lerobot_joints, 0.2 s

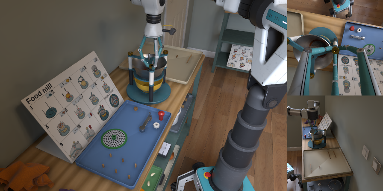R joints 91 63 -88 115 -89 92 -166, 421 -235 225, 0 0 -100, 79 61 0, 22, tips 0 -17 199, 15 9 199, -15 9 199. Torso joints 459. Base. Camera 574 624 717, -11 -79 -61, -99 13 1
{"j1.pos": 91.2, "j2.pos": 62.9, "j3.pos": -88.1, "j4.pos": 114.7, "j5.pos": -88.7, "j6.pos": 92.4, "j7.pos": -166.0, "grip.pos": 13, "thumb_x.pos": 0.0, "thumb_y.pos": -17.3, "thumb_z.pos": 198.8, "index_x.pos": 15.3, "index_y.pos": 9.5, "index_z.pos": 199.2, "middle_x.pos": -14.8, "middle_y.pos": 8.7, "middle_z.pos": 199.2, "t1.pos": 458.8, "forward.pos": 0.0, "left.pos": 0.0, "turn_left.pos": 0.0}

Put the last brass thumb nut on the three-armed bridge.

{"j1.pos": 90.8, "j2.pos": 62.9, "j3.pos": -88.3, "j4.pos": 114.6, "j5.pos": -89.1, "j6.pos": 92.0, "j7.pos": -165.1, "grip.pos": 4, "thumb_x.pos": 0.0, "thumb_y.pos": -11.9, "thumb_z.pos": 197.0, "index_x.pos": 3.3, "index_y.pos": 2.5, "index_z.pos": 195.2, "middle_x.pos": -3.8, "middle_y.pos": 4.7, "middle_z.pos": 196.2, "t1.pos": 458.8, "forward.pos": -0.1, "left.pos": 0.0, "turn_left.pos": 0.0}
